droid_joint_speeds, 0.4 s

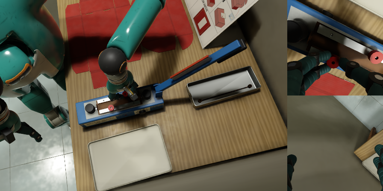R joints 120 41 -83 110 101 -106 -18, 392 -91 282, 20 -43 -88, -27 84 -48, 126, tips 0 -75 146, 12 74 147, -12 74 147. L joints 69 77 -63 128 -96 83 -22, 359 250 99, 1 0 -100, 2 -100 0, 11, tips 0 14 145, 12 -14 146, -12 -14 146. Torso joints 475. Base. Camera 643 172 829, -30 17 -94, 58 81 -5

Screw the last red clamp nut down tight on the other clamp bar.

[0.00, 0.00, 0.00, 0.00, 0.00, 0.00, 0.00, 0.00, 0.000, 0.000, 0.000, 0.000, 0.000, 0.000, 0.000, 0.000, 0.000, 0.06, 0.03, -0.08, 0.02, 0.01, -0.05, -2.02, 1.00, 0.000, 0.000, 0.000, 0.000, 0.000, 0.000, 0.000, 0.000, 0.000, 0.000, 0.000, 0.000, 0.000]
